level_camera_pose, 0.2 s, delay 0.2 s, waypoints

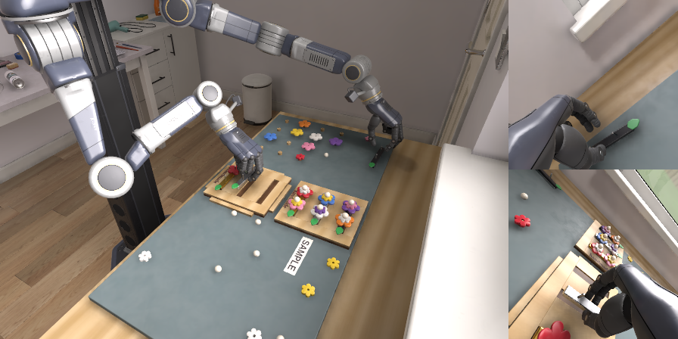R -34 552 720, -4 100 -7, 87 0 -50, 12, tips 15 32 124, 24 60 125, 7 59 126, -10 43 56, -22 42 51. L 368 543 842, 0 100 0, -83 0 56, 27, tips 15 -26 124, 24 -68 125, 7 -68 125, -10 -40 66, -22 -39 59. Base. Camera 614, -2 60 80, 100 3 0
R492638430496600493587500450012t500500500i500500500m500500500r500500500l500500500 L592636461500600500417500556027t500500500i500500500m500500500r500500500l500500500 B500500500

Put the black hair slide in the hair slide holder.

R492641430494599492588502453000t500508498i499496499m500495498l501499501 L592641462500600500417500556027i500499500r500499499l501500501 B499500500
